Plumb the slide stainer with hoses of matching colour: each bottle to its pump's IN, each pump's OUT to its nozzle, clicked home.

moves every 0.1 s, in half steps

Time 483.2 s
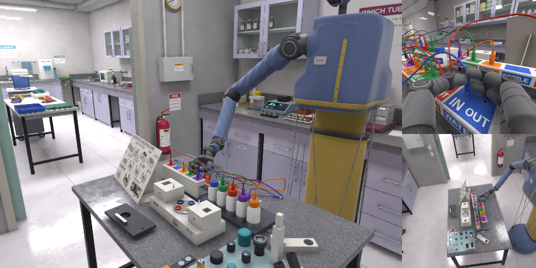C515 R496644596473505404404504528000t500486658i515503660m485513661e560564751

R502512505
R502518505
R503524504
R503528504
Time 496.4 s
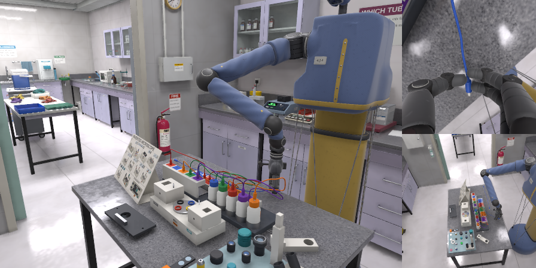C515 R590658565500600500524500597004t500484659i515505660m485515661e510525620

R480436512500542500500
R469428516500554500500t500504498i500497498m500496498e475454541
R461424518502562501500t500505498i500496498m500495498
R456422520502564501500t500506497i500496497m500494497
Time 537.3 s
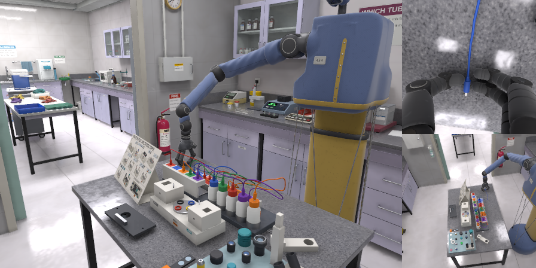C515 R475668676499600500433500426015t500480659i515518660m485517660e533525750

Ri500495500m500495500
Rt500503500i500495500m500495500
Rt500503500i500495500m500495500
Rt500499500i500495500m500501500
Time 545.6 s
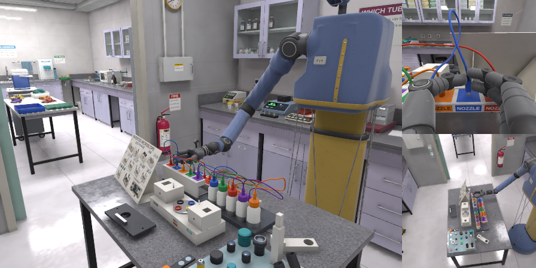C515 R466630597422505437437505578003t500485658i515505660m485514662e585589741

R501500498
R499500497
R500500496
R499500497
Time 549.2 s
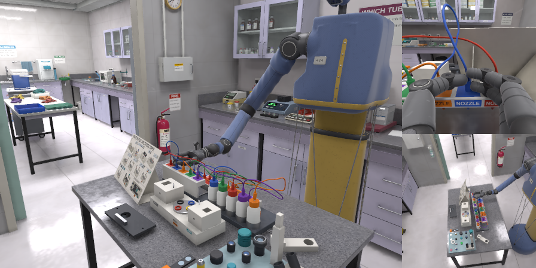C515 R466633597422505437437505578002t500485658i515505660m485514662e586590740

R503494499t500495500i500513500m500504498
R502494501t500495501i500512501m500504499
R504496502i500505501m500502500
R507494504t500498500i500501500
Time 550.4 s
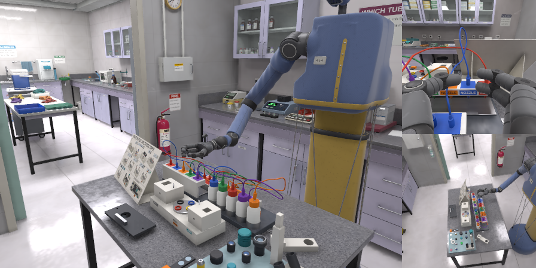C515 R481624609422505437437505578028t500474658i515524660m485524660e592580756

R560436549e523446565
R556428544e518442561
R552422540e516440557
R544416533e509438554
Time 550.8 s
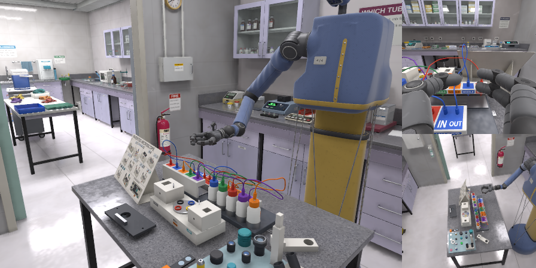C515 R493609619423506437437505578028t500474658i515524660m485524660e596568770

R539412529e503438547
R531408523e498436544
R525410517e493440537
R517422511
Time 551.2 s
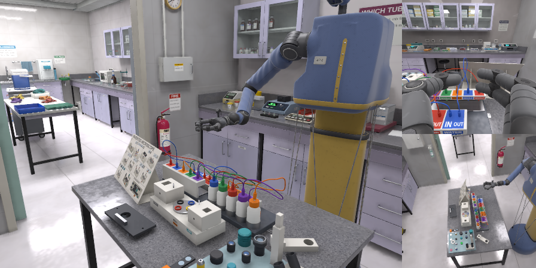C515 R500591625423506437437505578028t500474658i515524660m485524660e595554780

R511440505
R504466500
hold
hold
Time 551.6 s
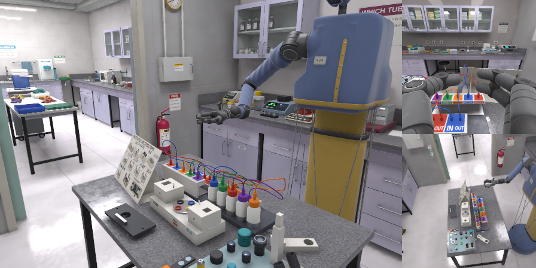C515 R501583626423505437437505578028t500474658i515524660m485524660e594550782

hold
hold
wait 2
R503500499
hold
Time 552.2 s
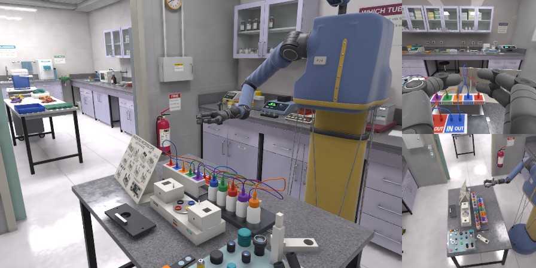C515 R501583626422505437437505578028t500474658i515524660m485524660e595550782

hold
hold
R508498488500498500500t500495500i500505500m500505500
R514498476500492500500
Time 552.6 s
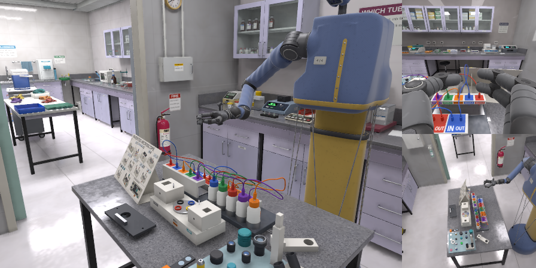C515 R502583624423505436436506577032t500472658i515526660m485526660e595550781

R515500465500480500500e451456504
R514502455502466501500e422424507
R512506446502456501500e407414502
R513510439500452500500e402422490
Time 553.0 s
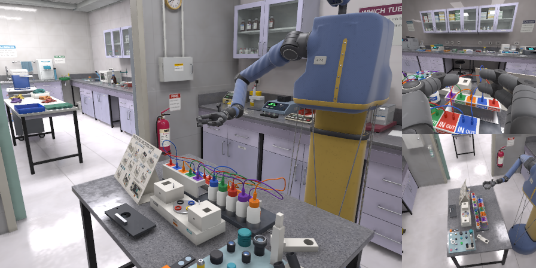C515 R505584614442505419419505558038t500469658i515529660m485529660e581539782

R515508436500452500500e402434477
R518508433502452501500e406444468
R519506431502452501500e412456462
R519504431500452500500e431486458
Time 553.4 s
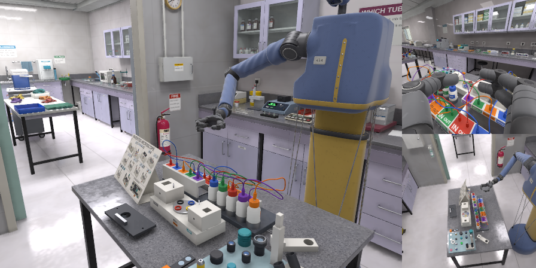C515 R509587599473504404404504527038t500469658i515529660m485529660e562529775

R519504440500458500500e448502462
R516502450500464500500e454504463
R516500455502466501500e458506463
R516500455502468501500e463512463
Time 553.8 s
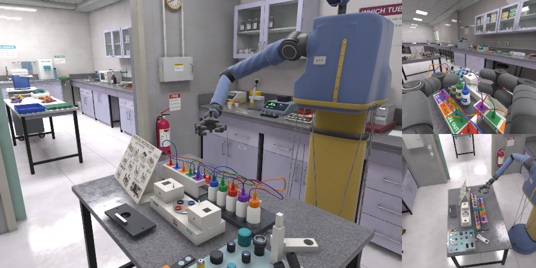C515 R513587588499504400400504501038t500469658i515529660m485529660e552531767

R517500457502472501500e466518460
R516498456502472501500e469522460
R517498457502472501500e468524457
R517498457502474501500e466522456
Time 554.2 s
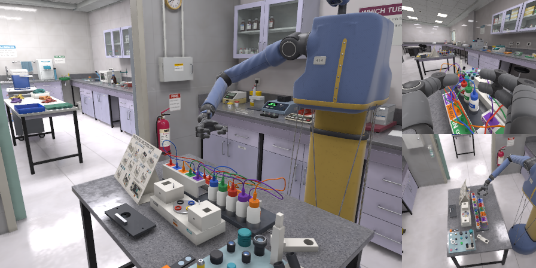C515 R516588579519505402402504481038t500469658i515529660m485529660e545536758

R516498459504476502500
R518496460504474502500
R518496460507474504500
R518496460511476505500
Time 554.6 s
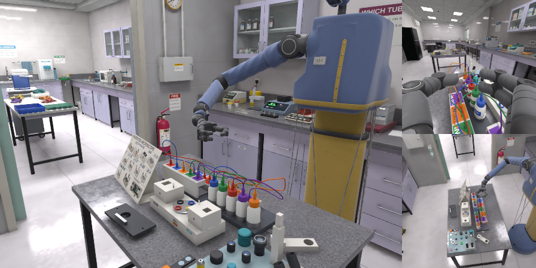C515 R520588570537509407407503463038t500469658i515529660m485529660e538541748

R517494462512478506500
R517496462512478506500e466514443
R517494462512478506500e469522437
R520494461514478507500e467516434
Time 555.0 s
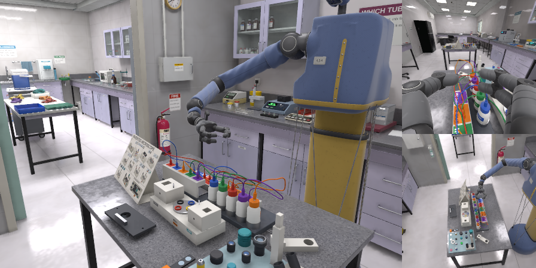C515 R523588562550518415414503449038t500469658i515529660m485529660e531544736

R519494463513478509500
R520494461512478511500
R518496460514478512500
R521494459514478512500
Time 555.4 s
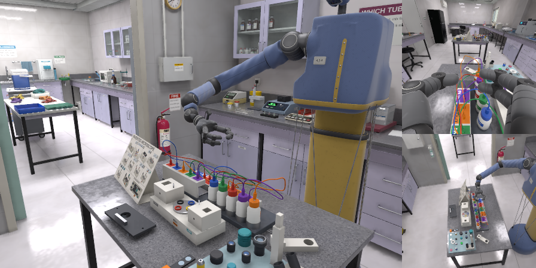C515 R527588553561529427423502436038t500469658i515529660m485529660e523545720

R521494459514478512500
R523494455515478514500
R524494454516476517500
R525494452515474519500
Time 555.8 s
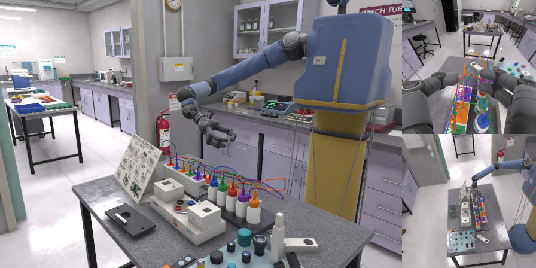C515 R532588544569543442435502424038t500469658i515529660m485529660e515543701

R526496448516474522500
R529496443517474524500
R534496439518474527500
R536498433518474531500
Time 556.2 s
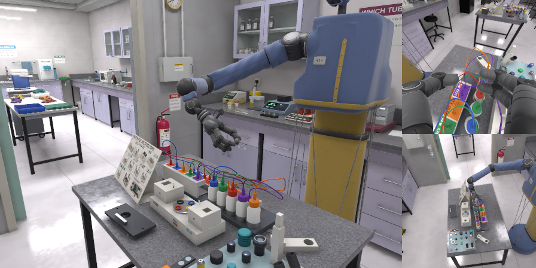C515 R537589532569561461450501414038t500469658i515529660m485529660e508538675

R539500428519478537500e478448359
R541502424520486540500e480430368
R541506424519494541500e483418379
R539512428518498543500e491414381
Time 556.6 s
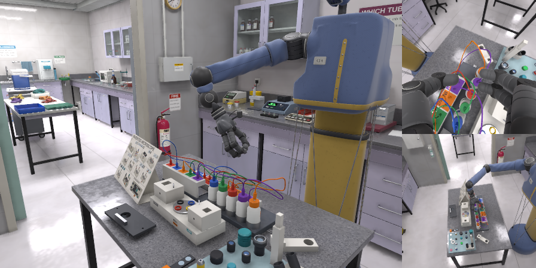C515 R545591516552583477458501409038t500469658i515529660m485529660e504525647

R536520429519500546500e501408370
R533528431519500546500e514410363
R531538435519500546500e527408354
R528552440518500545500e541408350
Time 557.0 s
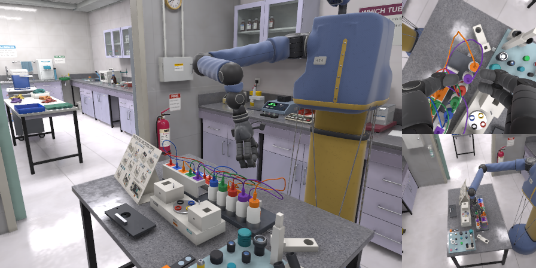C515 R550600502522597491458501409038t500469658i515529660m485529660e506505617

R523562451518500540500e552432363
R517566466515502532500e554450386
R511564479509502522500e545468415
R507552490504502513500e530496450
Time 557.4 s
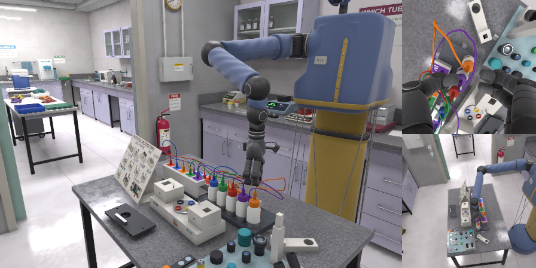C515 R551614495501600500457501410038t500469658i515529660m485529660e517493593

R506536496t500502500i500499500m500499500e514516480
R504526500t500505499i500497499m500497499
R504514500t500502500i500499500m500499500
Rt500505498i500496498m500496498
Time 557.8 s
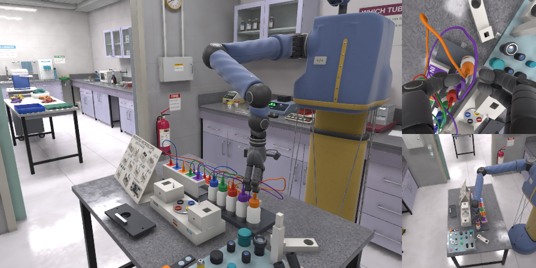C515 R552619495500600501456500410033t500472658i515528660m485528660e519495590

R505498498t500508497i500493497m500493497
Rt500499501i500499500m500500501
Rt500497502m500501501
Ri500503502m500503502
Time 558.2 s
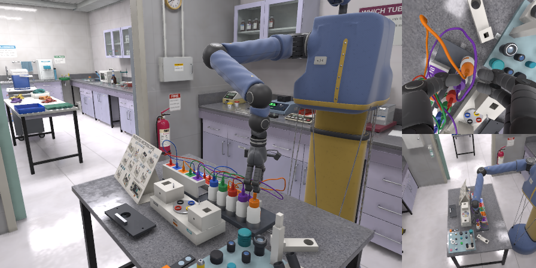C515 R552619495500600500456500410030t500473658i515525659m485526660e519495589

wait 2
R504496502
hold
R502498501
hold
Rt500504500i500499500m500499500
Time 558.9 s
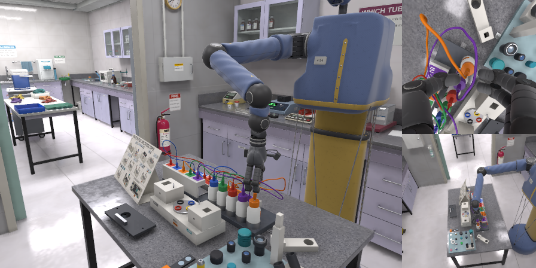C515 R552619495500600500456500410032t500472659i515526660m485526660e519496590

R504500502t500507500i500495500m500495500
R503506504
R502512505i500495500m500495500
R502514505t500502500i500496500m500496500
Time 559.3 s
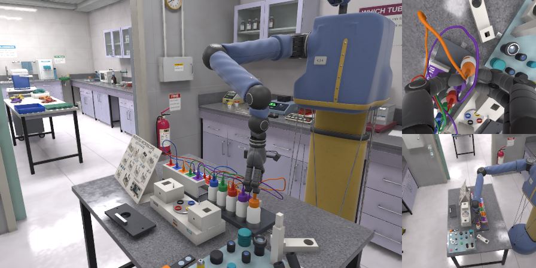C515 R552621495500600500456500410021t500478659i515522660m485522660e519497590

R503514504t500498500i500499500m500499500
R504510502t500503497i500496498m500496498
R504504500t500499500i500499500m500499500
Rt500505498i500496499m500496499
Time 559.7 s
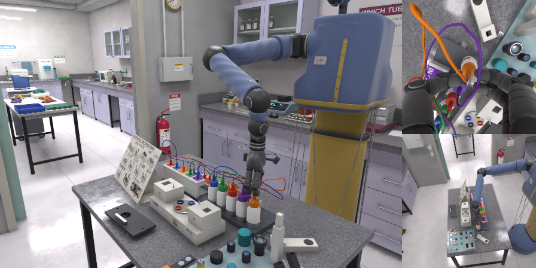C515 R551624496500600500456500410017t500480657i515518659m485518659e519498590

Rt500503501i500497501m500497501
R502498501t500504501i500496501m500496501
Rt500503501i500496501m500496501
Rt500503501i500496501m500495501
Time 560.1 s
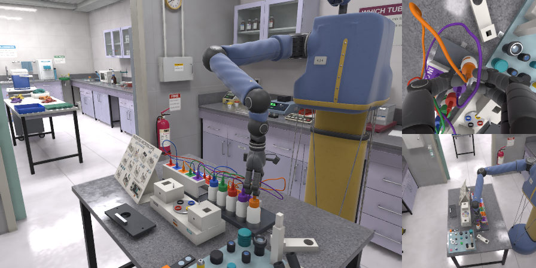C515 R551624496500600500456500410010t500483658i515515660m485515660e519498590

Rt500504500i500495500m500495500
Rt500504500i500495500m500495500
Rt500504500i500495500m500494500
Rt500504500i500495500m500495500
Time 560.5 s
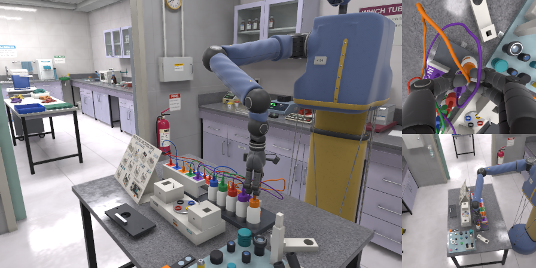C515 R551624496500600500456500410000t500487659i515509660m485509660e519498590

Rt500504500i500495500m500495500
Rt500504500i500495500m500495500
R504502500t500504500i500496500
R504508500t500504500
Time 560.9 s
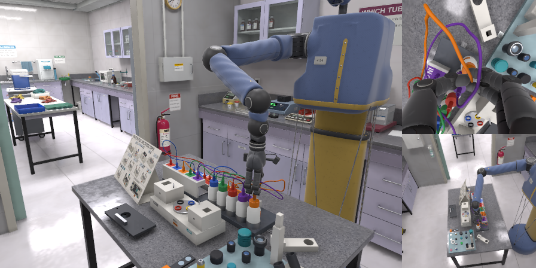C515 R551624496500600500456500410000t500491659i515505661m485504661e519499590

R502512501t500505500m500498499
R502514501t500503497i500496497m500495497
R503518499t500503498i500495497
R503524499
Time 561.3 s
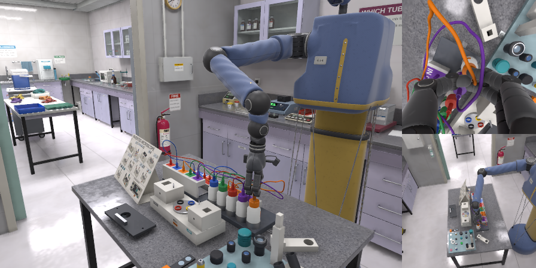C515 R552626496500600500456500410000t500493656i515504660m485503660e519500590

R501526498t500503500m500495498
Ri500496498
R503522499t500504501i500496499
R503514499t500505500i500495498m500495498
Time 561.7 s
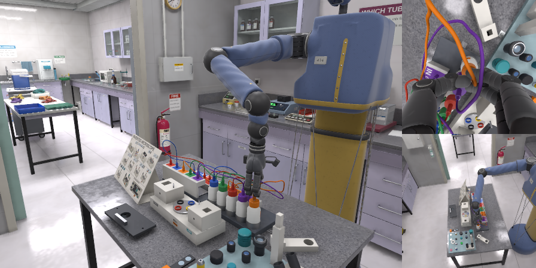C515 R551626496500600500456500410000t500492654i515503659m485502659e519501590

R503510499e503500495
R503508499e503500495
Rt500506500
Rt500506499
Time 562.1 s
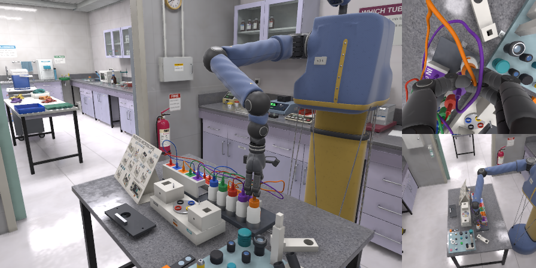C515 R551626496500600500456500410000t500492655i515502659m485502659e519500590

Rm500495497
Rt500506498i500495497
Rt500507498
hold
Rt500507498m500494497
Ri500494497
Rt500507497m500494496
Ri500494496
hold
R504508497t500508496
R504506500m500494496
R504500505i500494496
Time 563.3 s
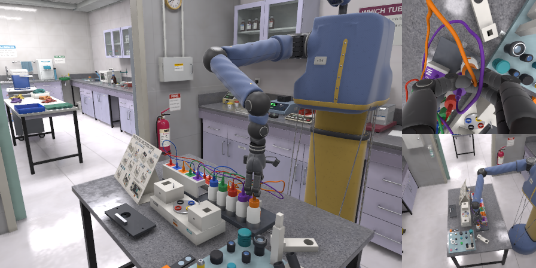C515 R552626496500600500456500410000t500493654i515502658m485501658e519500590

R504500506t500505498i500497498m500497498
R504506505t500501500i500500499m500499499
R504514502t500497502i500506501m500506501
R504518502t500495503i500504502m500504502
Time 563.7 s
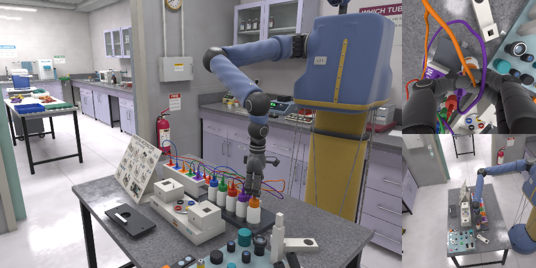C515 R552627497500600500456500410000t500493653i515503657m485503657e519500590

R504524502t500500502i500503501m500504501
R502526501t500506498i500497498m500498498
R501526503t500510495i500490495m500490495
R502518501t500511496i500488496m500488496
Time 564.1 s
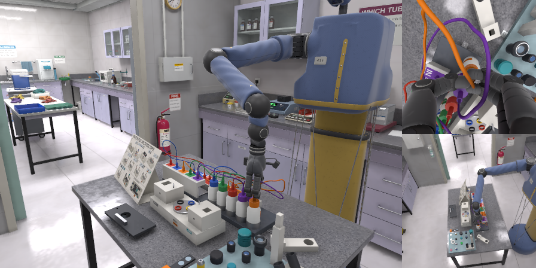C515 R552629497500600500456500410000t500493652i515504656m485504655e519501590

R502514501t500512497
R503506499m500490497
R501502498i500491496
R501496498t500513495i500490495m500490495
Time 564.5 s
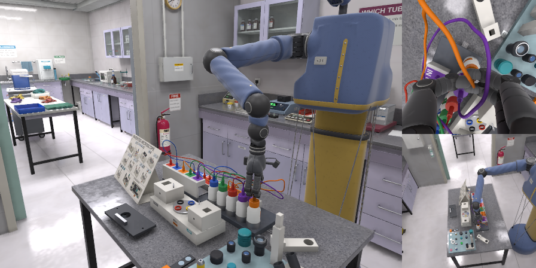C515 R552628497500600500456500410000t500493653i515501657m485501657e519501591

R501494498t500513495m500489495
Rt500513494i500489494m500489494
hold
Rt500513493
Rt500514493i500488493m500488493
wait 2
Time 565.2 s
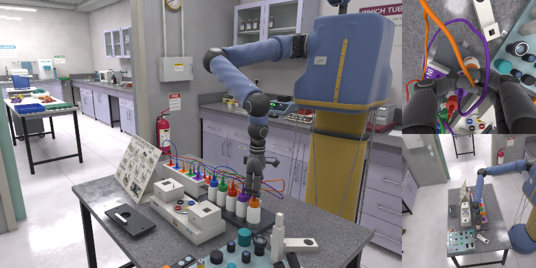C515 R552627497500600500456500410000t500494655i515501659m485501659e519501591

Rm500488492
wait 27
Rt500513492
R503500499t500506495i500496495m500496495
Rt500490502i500512500m500512500
Rt500478504i500527502m500527502
R502498501t500478506i500524502m500524502
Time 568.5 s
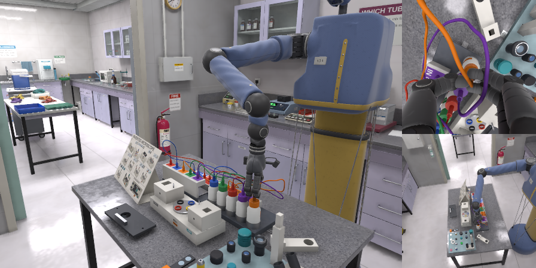C515 R552628497500600500456500410000t500488655i515510659m485510659e519501591

Rt500478505i500519501m500519501
Rt500490502
R503494499t500496500i500504500
R502488496m500502500
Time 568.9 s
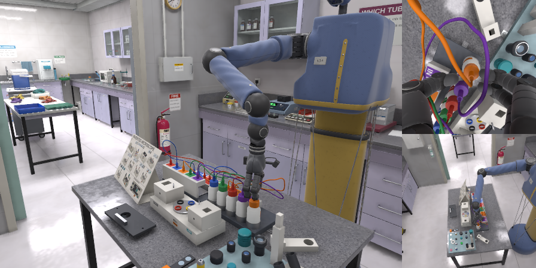C515 R552628497500600500456500410038t500468660i515529660m485529660e519501591

R504482493t500501498
R504474493t500501499
R502468492e502480492
R501466494
